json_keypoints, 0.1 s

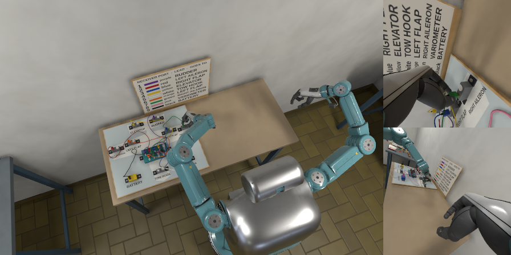R 474 -389 242, -4 31 -95, 75 64 18, 15, tips 15 26 124, 15 68 126, 7 44 74. L 650 189 68, 0 59 -80, -100 1 0, 3, tips 16 -34 124, 16 -60 126, 7 -45 63. Base. Camera 28 336 1356, 41 -13 -90, -33 -94 -2
{"right": {"points": [478.5, -426.3, 356.1, 461.1, -400.2, 239.0, 487.1, -378.2, 245.2], "thumb": [15.3, 26.2, 124.2], "index": [15.5, 67.8, 125.6], "middle": [6.5, 43.9, 74.2]}, "left": {"points": [649.2, 118.2, 164.7, 638.1, 189.5, 68.2, 661.0, 189.4, 68.1], "thumb": [15.6, -34.4, 124.4], "index": [15.5, -59.9, 125.6], "middle": [6.6, -44.7, 63.2]}, "base": [0.0, 0.0, 0.000]}

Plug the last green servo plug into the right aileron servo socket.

{"right": {"points": [478.8, -426.1, 356.2, 461.3, -400.2, 239.0, 487.5, -377.8, 245.2], "thumb": [15.3, 25.4, 124.8], "index": [15.4, 68.0, 125.6], "middle": [6.5, 43.8, 74.2]}, "left": {"points": [650.2, 120.3, 162.9, 639.0, 190.4, 65.7, 658.9, 190.7, 65.6], "thumb": [18.3, -50.1, 119.4], "index": [18.2, -43.9, 120.1], "middle": [6.6, -44.6, 63.6]}}
